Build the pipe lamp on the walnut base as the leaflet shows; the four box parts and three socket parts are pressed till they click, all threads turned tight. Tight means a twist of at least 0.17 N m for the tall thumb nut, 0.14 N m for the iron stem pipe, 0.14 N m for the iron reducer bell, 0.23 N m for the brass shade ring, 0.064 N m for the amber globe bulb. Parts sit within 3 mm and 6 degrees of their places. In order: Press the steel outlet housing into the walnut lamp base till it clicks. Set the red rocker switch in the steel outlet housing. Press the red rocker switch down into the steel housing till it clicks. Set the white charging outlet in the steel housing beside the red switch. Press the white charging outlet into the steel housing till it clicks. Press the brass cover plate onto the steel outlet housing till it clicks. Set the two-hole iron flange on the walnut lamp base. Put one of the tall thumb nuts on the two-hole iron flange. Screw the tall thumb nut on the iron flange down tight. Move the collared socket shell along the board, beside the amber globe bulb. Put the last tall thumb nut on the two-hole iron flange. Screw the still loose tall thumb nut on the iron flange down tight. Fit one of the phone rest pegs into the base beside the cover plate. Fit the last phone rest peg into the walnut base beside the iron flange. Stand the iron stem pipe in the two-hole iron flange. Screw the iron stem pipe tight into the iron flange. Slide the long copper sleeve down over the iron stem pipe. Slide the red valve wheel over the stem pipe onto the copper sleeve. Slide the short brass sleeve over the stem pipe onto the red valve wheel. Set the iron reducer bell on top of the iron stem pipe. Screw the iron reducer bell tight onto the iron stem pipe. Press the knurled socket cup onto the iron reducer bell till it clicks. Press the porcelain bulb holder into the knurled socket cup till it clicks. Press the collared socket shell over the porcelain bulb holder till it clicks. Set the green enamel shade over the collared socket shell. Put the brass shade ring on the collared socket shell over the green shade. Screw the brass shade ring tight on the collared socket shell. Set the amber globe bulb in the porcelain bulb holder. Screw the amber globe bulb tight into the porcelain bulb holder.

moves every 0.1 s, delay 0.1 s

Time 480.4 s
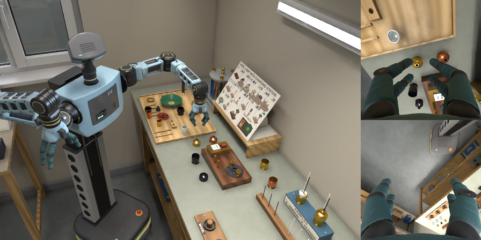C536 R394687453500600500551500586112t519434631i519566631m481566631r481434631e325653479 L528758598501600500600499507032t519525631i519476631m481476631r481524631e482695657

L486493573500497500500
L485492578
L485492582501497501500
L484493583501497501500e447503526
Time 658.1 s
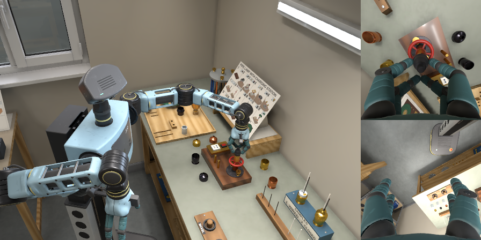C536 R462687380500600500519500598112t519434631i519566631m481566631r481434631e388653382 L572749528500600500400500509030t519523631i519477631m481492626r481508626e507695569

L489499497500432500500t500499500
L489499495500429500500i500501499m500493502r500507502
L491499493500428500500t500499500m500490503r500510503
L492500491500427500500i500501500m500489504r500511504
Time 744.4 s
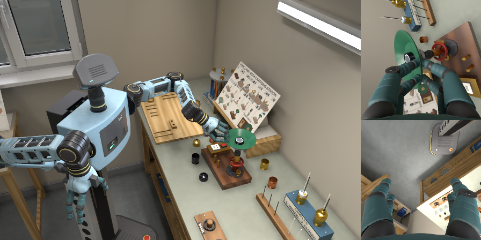C536 R432687399500600500537500593112t519434631i519566631m481566631r481434631e360653415 L556730527577562485440579513000t519506629i519495630m481495630r481505630e493701609

Lt500493497i500514493m500514493r500486493
Lt500501500i500499500m500499500r500501500
Lt500503500i500497500m500497500r500503500
Lt500505500i500496500m500495500r500505500
Lt500510501i500490500m500490500r500510500
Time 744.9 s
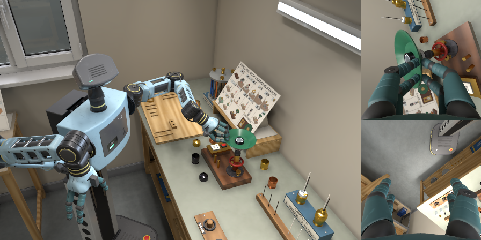C536 R432687399500600500537500593112t519434631i519566631m481566631r481434631e360653415 L556730527577562485440579512002t519509629i519491631m481491630r481509630e493701609

Lt500511501i500490500r500510500
Lt500506501r500507500
Li500497500
hold
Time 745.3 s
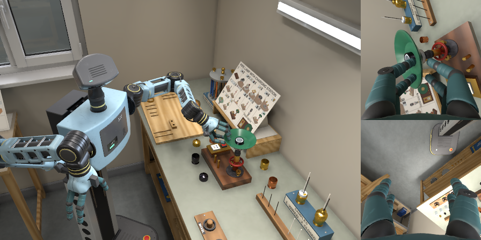C536 R432687399500600500537500593112t519434631i519566631m481566631r481434631e360653415 L556730527577562485440579512020t519518631i519482631m481483631r481518630e493701609

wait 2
L498499501
L495496501
L490491502
L483484504
L477479505
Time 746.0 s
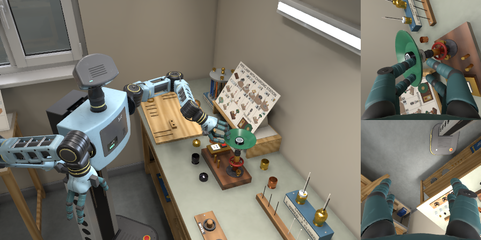C536 R432687399500600500537500593112t519434631i519566631m481566631r481434631e360653415 L554728528577562485440579512019t519518631i519482631m481482631r481518630e493701609

L476479505
L479481505
L487487503
hold
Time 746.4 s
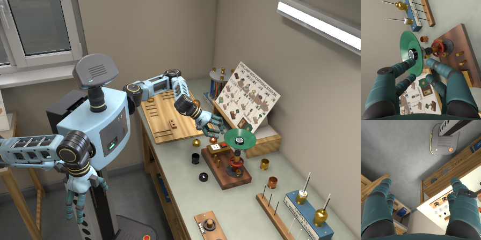C536 R432687399500600500537500593112t519434631i519566631m481566631r481434631e360653415 L547722529578561485440579512019t519518631i519482631m481482631r481518630e491698611

L498498501
hold
hold
hold
L496496505501498506500t500513500i500487500m500487500r500513500
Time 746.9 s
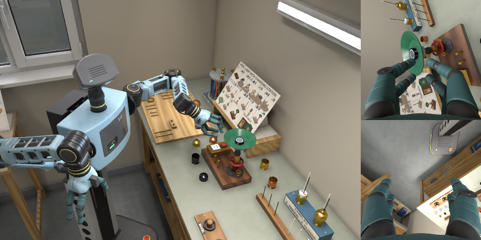C536 R432687399500600500537500593112t519434631i519566631m481566631r481434631e360653415 L546721529577562485440579512019t519518631i519482631m481482631r481518630e491698612

L493492511502496513500t500516500i500484500m500484500r500516500
L487492522502492517500
L481497533502488519500m500492500r500508500
L474504546501482519500
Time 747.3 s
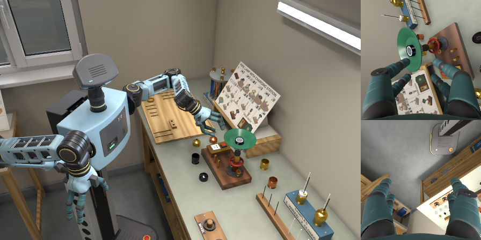C536 R432687399500600500537500593112t519434631i519566631m481566631r481434631e360653415 L545719532571570489431572511046t519532631i519470631m481469631r481531631e491697612

L469511556500477520500
L465516563499472520500i500499500
L462520567498469520500
L461523570496467520500
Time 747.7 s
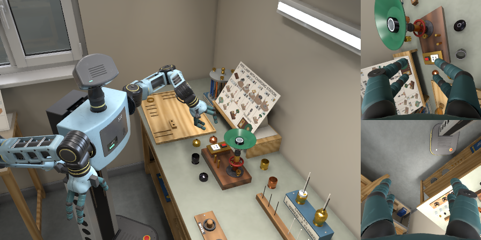C536 R432687399500600500537500593112t519434631i519566631m481566631r481434631e360653415 L534723552552585505416552490051t519534631i519466631m481466631r481534631e480694621

L461524571495466519500
L461524571493464519500e435491526
L460523572491463518500e429491520
L460523572489462517500e426492514
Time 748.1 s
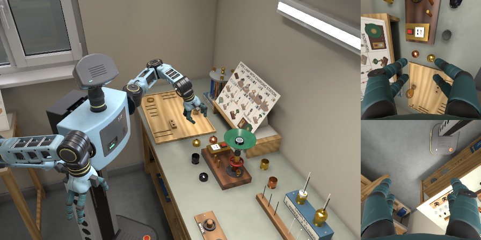C536 R432687399500600500537500593112t519434631i519566631m481566631r481434631e360653415 L521731575529595515417532454051t519534631i519466631m481466631r481534631e459690630

L460524572487462515500e424494507
L459524572486462514500e427495500
L459524572486461512500e430498495
L459524572489461508500
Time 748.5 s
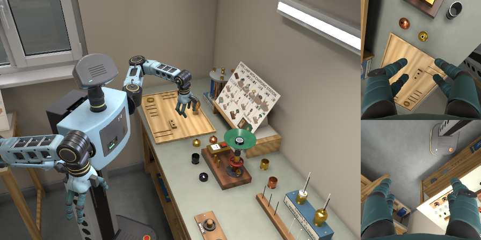C536 R432687399500600500537500593112t519434631i519566631m481566631r481434631e360653415 L507740598507600507441509420051t519534631i519466631m481466631r481534631e434689631

L459524571493461504500
L459525571498461502500
L460524569500462501500e458499484
L467519557501469500500e470502487
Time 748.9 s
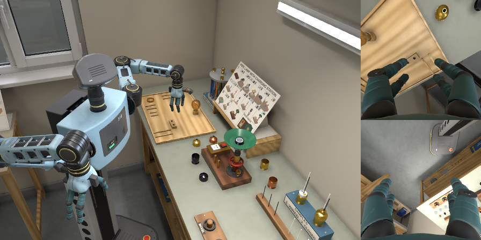C536 R431687399500600500537500593112t519434631i519566631m481566631r481434631e360653415 L494748621500600499481499402051t519534631i519466631m481466631r481534631e416688626

L475515544501477500500
L481511533501483500500
L484510528501485501500e494478494
L484510526501485501500e509440491
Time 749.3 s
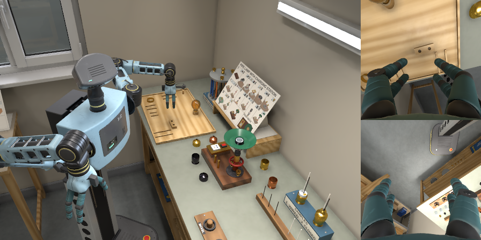C536 R431687399500600500537500593112t519434631i519566631m481566631r481434631e360653415 L486752635501600499506499400051t519534631i519466631m481466631r481534631e411688624

L480512533501482501500e525419488
L474514545502476500500e524438490
L469517558502471500500
L464520565501468499500
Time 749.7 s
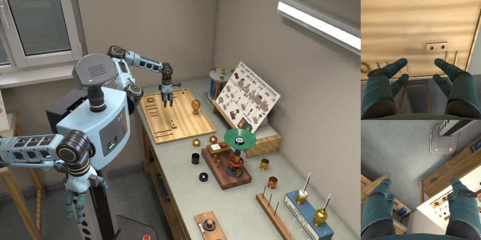C536 R431687399500600500537500593112t519434631i519566631m481566631r481434631e360653415 L478757648499600499531499405051t519534631i519466631m481466631r481534631e417667621

L461523569501467500500
L459525570501466500500
L461524567501468500500
L463523563501471500500
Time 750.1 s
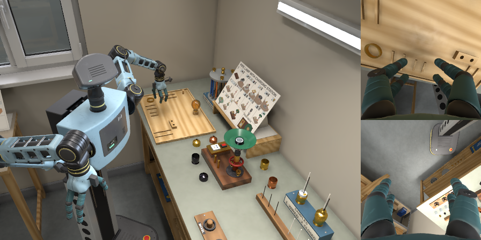C536 R431687400500600500537500593112t519434631i519566631m481566631r481434631e360653415 L466765671500600499564499423051t519534631i519466631m481466631r481534631e419674624

L467522557501474501500
L471521550501478501500
L476520543501482501500
L480518535501485501500
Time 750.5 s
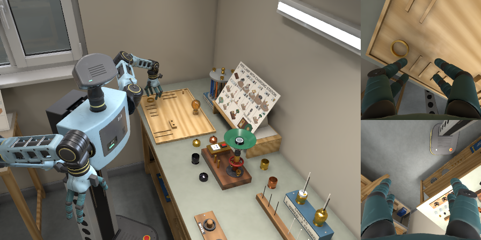C536 R431687400500600500537500593112t519434631i519566631m481566631r481434631e360653415 L454772690500600499584499445051t519534631i519466631m481466631r481534631e425686629

L484515528501489501500
L489511521
L493507514
L497504507501500500500
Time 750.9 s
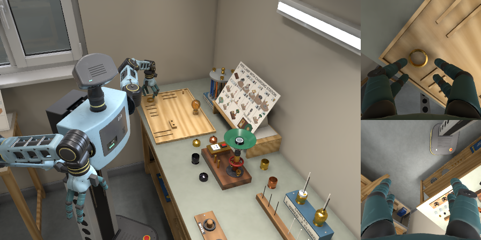C536 R431687400500600500537500593112t519434631i519566631m481566631r481434631e360653415 L449777700500600499590499456051t519534631i519466631m481466631r481534631e431696631

hold
hold
hold
hold
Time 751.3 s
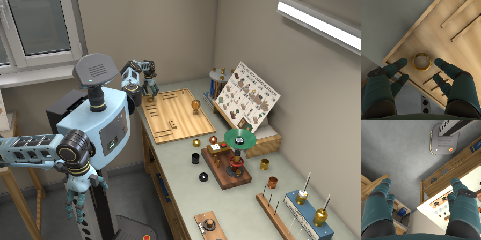C536 R431687400500600500537500593112t519434631i519566631m481566631r481434631e360653415 L448778701500600500590500456051t519534631i519466631m481466631r481534631e432697631

hold
L501499498
hold
L501499498
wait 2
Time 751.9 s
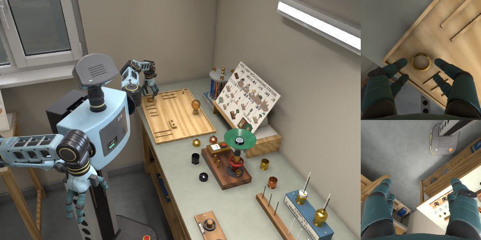C536 R431687400500600500537500593112t519434631i519566631m481566631r481434631e360653415 L449778701500600500590500456051t519534631i519466631m481466631r481534631e432696631

L500509498
L501518497
L501524497
L501523498
L501517499e504518499
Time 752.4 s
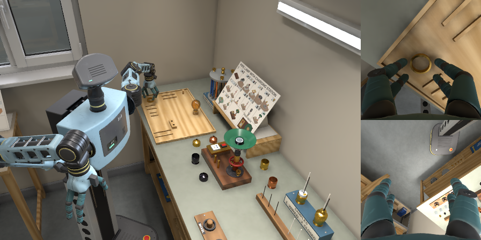C536 R431687400500600500537500593112t519434631i519566631m481566631r481434631e360653415 L449782700500600500590500456051t519534631i519466631m481466631r481534631e433699631

L501510499e501514499
L500504499
hold
hold
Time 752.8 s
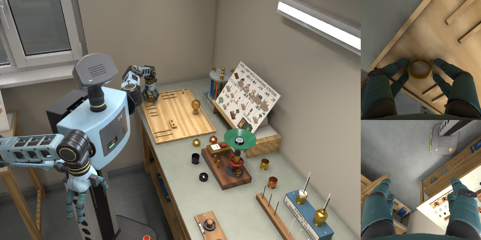C536 R431687400500600500537500593112t519434631i519566631m481566631r481434631e360653415 L449787700500600500590500456051t519534631i519466631m481466631r481534631e433704630

hold
hold
Le499503500
Le496508499
Le494510497
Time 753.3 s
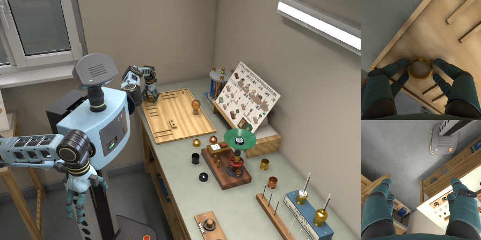C536 R431687400500600500537500593112t519434631i519566631m481566631r481434631e360653415 L449787700500600500590500455051t519534631i519466631m481466631r481534631e433705630

Lt500491500i500509500m500509500r500491500
Lt500488500i500512500m500512500r500488500
Lt500488500i500512500m500512500r500488500
Lt500499500i500503500m500503500r500498500
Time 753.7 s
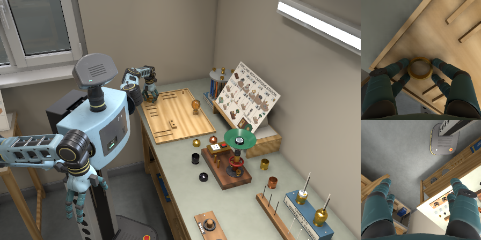C536 R431687400500600500537500593112t519434631i519566631m481566631r481434631e360653415 L449787700500600500590500455037t519526631i519473631m481473631r481526631e432707630

Lt500496498i500509497m500508497r500493498
Lt500490496i500517494m500517494r500485495
Lt500490497i500515495m500515495r500486496
Lt499492498i500512497m500512497r500488497
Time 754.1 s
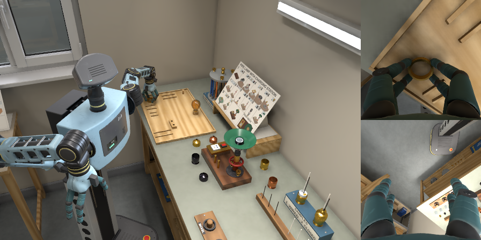C536 R431687400500600500537500593112t519434631i519566631m481566631r481434631e360653415 L449787700500600500590500455034t519525630i519475631m481475631r481525631e432707630

Lm500511497
hold
L500496499t500492498e497500499
L500488500e494495499
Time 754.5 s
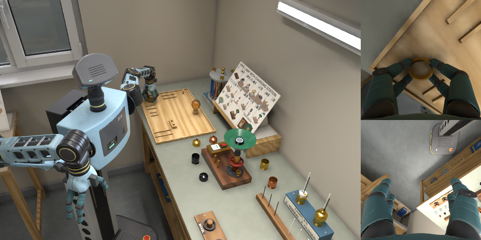C536 R431687400500600500537500593112t519434631i519566631m481566631r481434631e360653415 L449787700500600500590500456034t519525630i519475631m481475631r481525631e432707630

L502480497500498500500e487488499
L507472489500495500500e477479499
L515468477500491500500
L525465463500487500500t500491498i500514496m500514496r500486496
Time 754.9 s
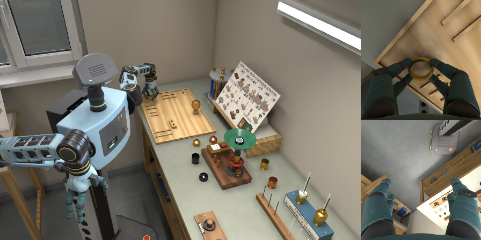C536 R431687400500600500537500593112t519434631i519566631m481566631r481434631e360653415 L451780697500600500592500460034t519525630i519475631m481475631r481525631e425701629

L534464451500483500500t500489497i500516495m500516495r500484495
L541466441500480500500t499488497i500518494m500518494r500482494
L544469435499478500500e481466490
L546472432499477499500e489470492
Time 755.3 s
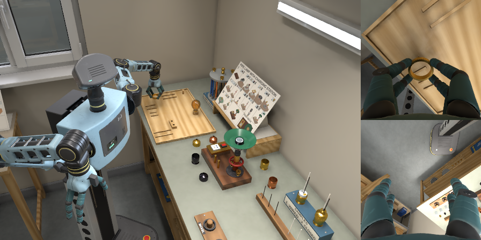C536 R431687400500600500537500593112t519434631i519566631m481566631r481434631e360653415 L461769683499600501597501476033t519525630i519475631m481476630r481524630e417691627

L547474432499476499500e495476494
L547475432498475499500e503478497
L547475432498474499500e507481499
L547475432498473499500e512484501
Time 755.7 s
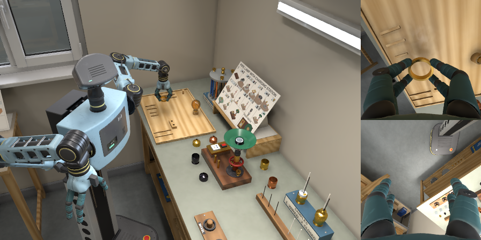C536 R431687399500600500537500593112t519434631i519566631m481566631r481434631e360653415 L476761661500600501600500504033t519525630i519475630m481476630r481524630e414681624

L547475432499473500500e518488504
L547475432499473500500
L547475432499472500500
L547475432499472499500
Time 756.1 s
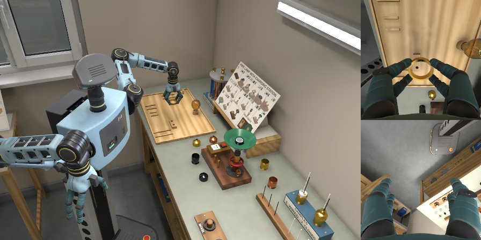C536 R431687399500600500537500593112t519434631i519566631m481566631r481434631e360653415 L492752639500600501594500534033t519525630i519475630m481476630r481524630e419676625

L547475433498471499500
L547475433498472499500e546505510
L547475432498471500500
L547475432499471500500
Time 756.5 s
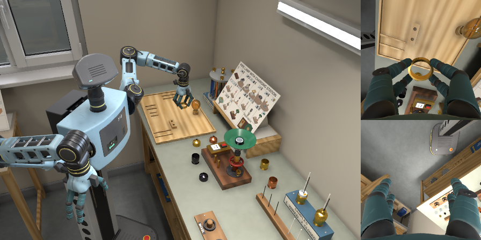C536 R431687399500600500537500593112t519434631i519566631m481566631r481434631e360653415 L507744617500600501579500562033t519525630i519475630m481476630r481524630e431674628

L547475433499471500500
L547475433499472499500
L547475432499472499500
L547475432499472499500
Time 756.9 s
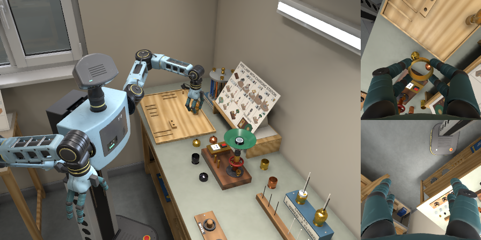C536 R432687399500600500537500593112t519434631i519566631m481566631r481434631e360653415 L525734593499600501551500586033t519525630i519475630m481476630r481524630e458682629

L546475433499472499500
L546475433499473499500e583551455
L546475433499474500500e578532443
L546474431500474500500e568509438
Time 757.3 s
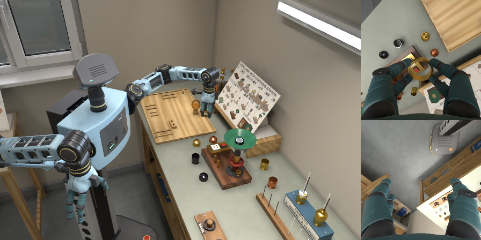C536 R432687399500600500537500593112t519434631i519566631m481566631r481434631e360653415 L541727571499600499522501598033t519525630i519475630m481476630r481524630e486699616

L546475431501475499500e559490435
L545480431501476498500e548479436
Re500500499 L545485433501477498500e538470435
L543491437500479498500e529466437
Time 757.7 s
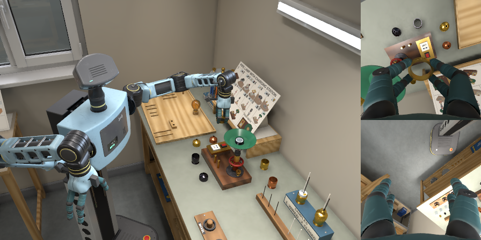C536 R432687399500600500537500593112t519434631i519566631m481566631r481434631e360653415 L554721551498600500498500600033t519525630i519475630m481476630r481524630e500697600

L540495443500481498500e521468438
L536497450500484498500
L531499458500487498500
L525502467500489498500
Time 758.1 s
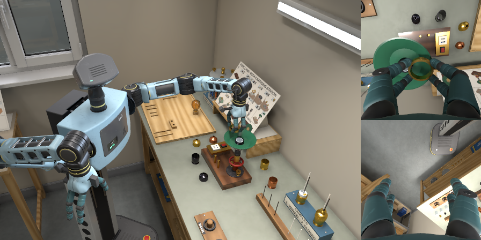C536 R432687399500600500537500593112t519434631i519566631m481566631r481434631e360653415 L569719530498600500475500597033t519525630i519475630m481476630r481524630e510686574

L517506477500492498500
L510510487
L504511496500498498500
L501508500t500492498i500513496m500513496r500488496
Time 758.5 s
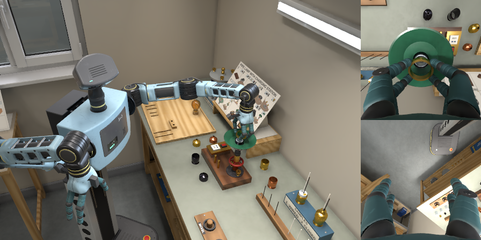C536 R432687399500600500537500593112t519434631i519566631m481566631r481434631e360653415 L573722524499600500468500595033t519525630i519475630m481476630r481524630e511685564

L500504502t500493499i500512497m500512497r500489497
hold
hold
hold
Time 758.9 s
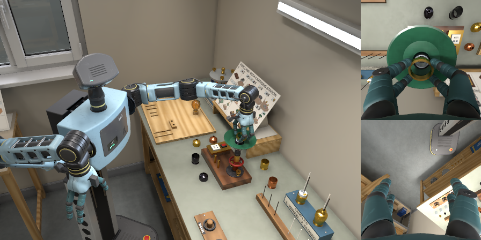C536 R432687399500600500537500593112t519434631i519566631m481566631r481434631e360653415 L574723524500600500468500595034t519525631i519475631m481475630r481524630e511686565

hold
hold
L498499503
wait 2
L498499502
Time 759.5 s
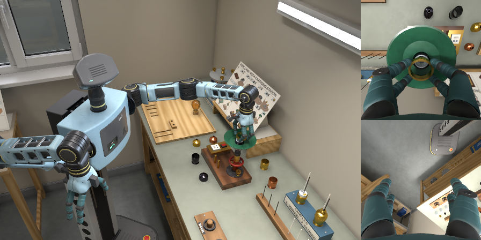C536 R432687399500600500537500593112t519434631i519566631m481566631r481434631e360653415 L574723524500600500468500595034t519525631i519475631m481475630r481524630e511686565

hold
hold
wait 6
L495502500
L492505499
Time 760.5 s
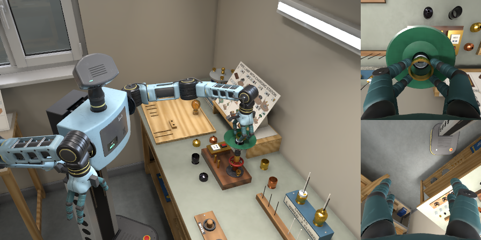C536 R432687399500600500537500593112t519434631i519566631m481566631r481434631e360653415 L573723524500600500468500595034t519525631i519475631m481475630r481524630e511686566

L493507499
L495507500500500501500
L498505500
hold
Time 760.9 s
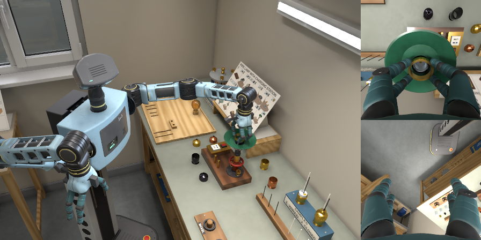C536 R432687399500600500537500593112t519434631i519566631m481566631r481434631e360653415 L572726524500600500468500595034t519525631i519475631m481475630r481524630e511688567

hold
hold
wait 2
L499500501500500499500
L499501501
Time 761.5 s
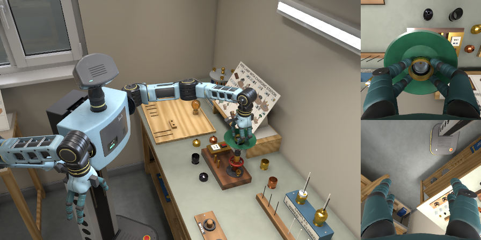C536 R432687399500600500537500593112t519434631i519566631m481566631r481434631e360653415 L572726524499600500468500595034t519525631i519475631m481475630r481524630e511688567

L499503501
L498504502
L498505502
L499505502
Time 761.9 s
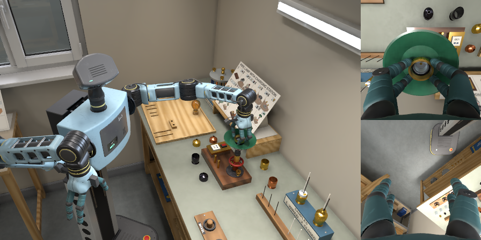C536 R432687399500600500537500593112t519434631i519566631m481566631r481434631e360653415 L572728524500600500468500595034t519525631i519475631m481475630r481524630e511689568

L499506501
L499506501
L499505501
L499503501
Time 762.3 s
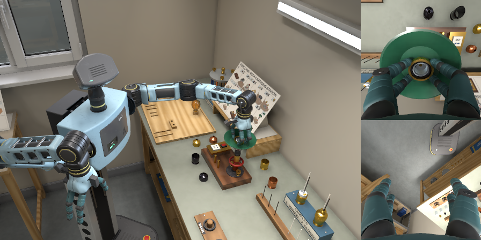C536 R432687399500600500537500593112t519434631i519566631m481566631r481434631e360653415 L572730524500600500468500595034t519525631i519475631m481475631r481524630e511690569

hold
Lt500491497i500513496
Lt500490497i500515495m500515496r500486496
Lt500489496i500518494m500517495r500484495
L499501501t499488496i500519494m500518494r500483494
L499501501500502500500t499489497i500517495m500517495r500484495
L499501501500514500500t499490497i500516495m500516495r500485495
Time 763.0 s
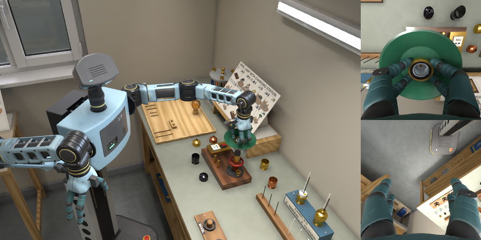C536 R432687399500600500537500593112t519434631i519566631m481566631r481434631e360653415 L572730524500600500468500595033t519524630i519475630m481476630r481524630e511690569

L499501501500529500500t500491498i500515496m500514496r500487497
L499501501500547500500t500492498i500514496r500488497
L499501501500560500500m500513496
L499501501500569500500i500513496
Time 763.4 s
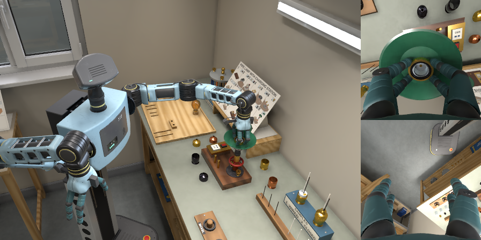C536 R432687399500600500537500593112t519434631i519566631m481566631r481434631e360653415 L572730524500600500493500600033t519524630i519475630m481476630r481524630e511690569

L499501501500572500500m500512497r500488497
L499501501501573500500t499493499
L499501501501574500500
L499501501501574500500
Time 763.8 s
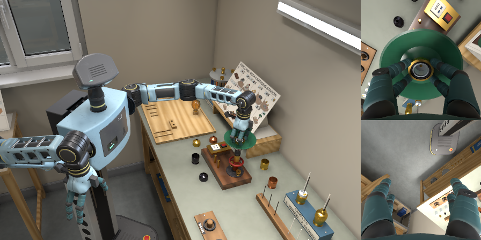C536 R432687399500600500537500593112t519434631i519566631m481566631r481434631e360653415 L572730524500600500566500575033t519525630i519475630m481475630r481524630e511689569

L499501501500574500500t500492498i500512497m500511497r500489497
L499501501500573500500
L499501501500573500500
L499501501500574500500
